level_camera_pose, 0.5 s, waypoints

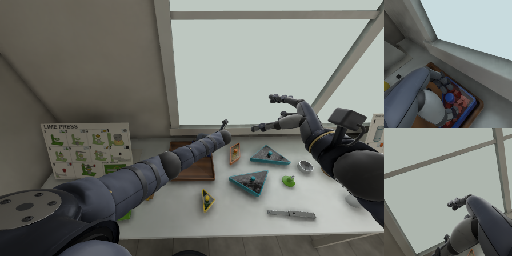R 203 248 317, -60 45 66, 59 -30 75, 96, tips 15 -12 123, 24 105 124, 6 106 125, -10 40 67, -21 39 60. L 68 673 562, 6 95 29, 92 6 -39, 35, tips 15 -21 124, 24 -71 125, 6 -72 125, -10 -41 60, -22 -41 53. Base. Camera 1595, 0 69 72, 100 0 0
R551562329440545566559470575096t500500500i500500500m500500500r500500500l500500500 L517668390506595529592506461035t500500500i500500500m500500500r500500500l500500500 B500500500

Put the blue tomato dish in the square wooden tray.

Ri499500500l499500500 L518662390i500499500m500499500r500500504l501502504
